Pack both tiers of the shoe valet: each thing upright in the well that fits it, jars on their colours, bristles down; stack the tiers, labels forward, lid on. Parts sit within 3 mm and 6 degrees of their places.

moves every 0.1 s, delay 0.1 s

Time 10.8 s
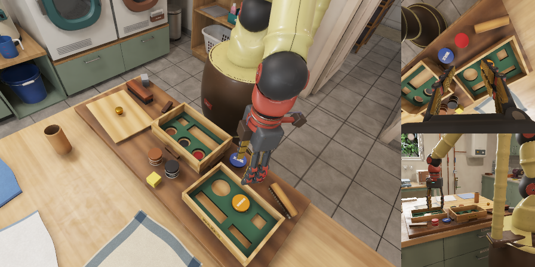C550 R536626329501600500517500402066e547492408

R505510542501511500500
R503516530501508500500
R502518518501505500500
R501515507
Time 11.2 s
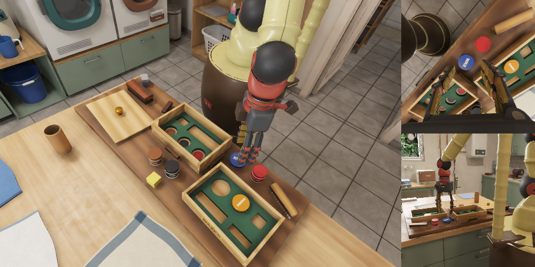C550 R537632344501600501503501400066e548488418

R501509503
hold
hold
hold
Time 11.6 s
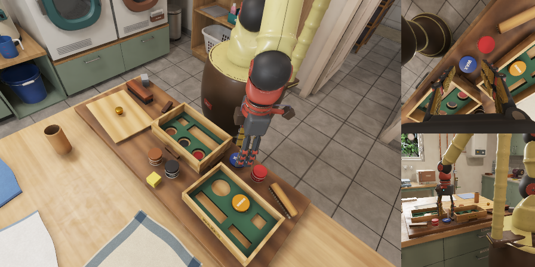C550 R538635345501600501502501400066e548490416

R500499502
R499506501
R499513502
R500516502
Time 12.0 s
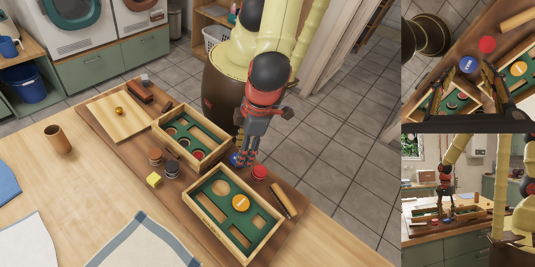C550 R537637345501600501502501400066e548490415

R500515502
R501511502
R501507502
R500502501
